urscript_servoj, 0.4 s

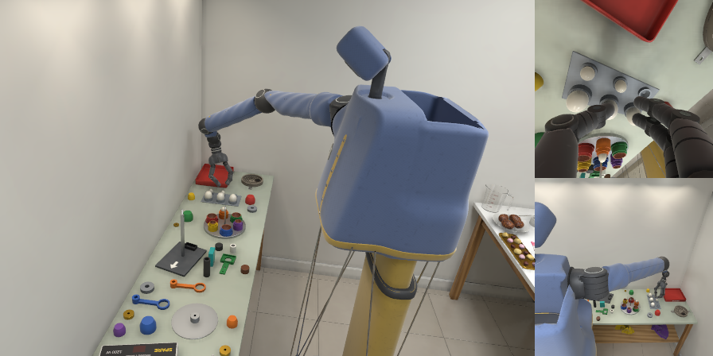R joints 75 58 -121 41 -73 38 -125, 598 -840 876, -26 28 -93, -93 -33 16, 29, tips 0 -27 176, 15 25 178, -15 25 178. Torso joints 922. Base. Camera 407 1218 1979, -3 -89 -46, -100 -1 8
servoj([1.3167, 1.0144, -2.1162, 0.7203, -1.2766, 0.6653, -2.1776])
rq_move(206)
set_thumb([0.000, -0.027, 0.176])
set_index([0.015, 0.025, 0.178])
set_middle([-0.015, 0.025, 0.178])
set_torso([0.922])
set_base([0.000, 0.000, 0.0000])

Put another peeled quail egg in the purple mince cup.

servoj([1.2336, 0.9683, -2.1111, 0.6426, -1.2155, 0.7074, -2.1749])
set_base([0.000, 0.000, -0.0003])
